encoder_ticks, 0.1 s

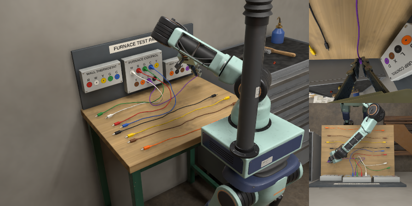R joints -32 64 -64 94 44 33 31, 622 -224 100, 22 -53 -82, 92 39 0, 11. Torso joints 407. Base. Camera -622 742 785, 77 -42 -48, -51 -86 -6
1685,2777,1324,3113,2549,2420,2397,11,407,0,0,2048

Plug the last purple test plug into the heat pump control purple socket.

1724,2696,1389,3149,2545,2339,2249,0,407,0,0,2048
